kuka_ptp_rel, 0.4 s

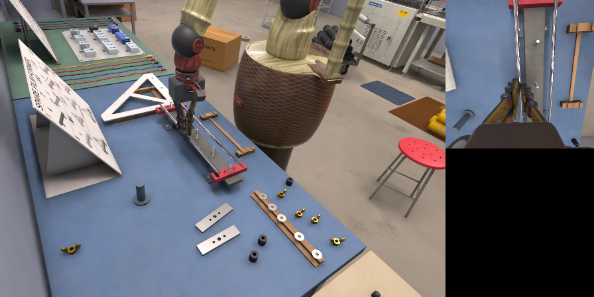R joints -23 18 39 99 0 24 102, 482 190 84, -1 0 -100, -98 -19 1, 7. Torso joints 314. Base. Camera 702 879 605, -36 -69 -63, -92 38 11

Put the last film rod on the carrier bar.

PTP_REL {A1 0.05, A2 0.60, A3 0.21, A4 -0.38, A5 0.01, A6 -0.42, A7 -0.06}
GRIP(0.0)
